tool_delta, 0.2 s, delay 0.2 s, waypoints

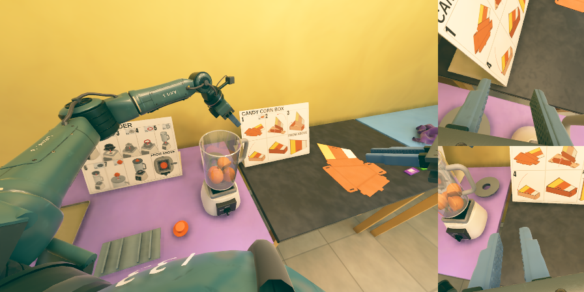R 357 230 240, -45 59 67, 83 -1 56, 21. L 65 305 528, 60 77 20, 32 0 -95, 46. Base. Head 15 40. Camera 607, 0 64 77, 100 0 0

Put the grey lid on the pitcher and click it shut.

R501500500501500500500 L452468528506491492499 B500500500
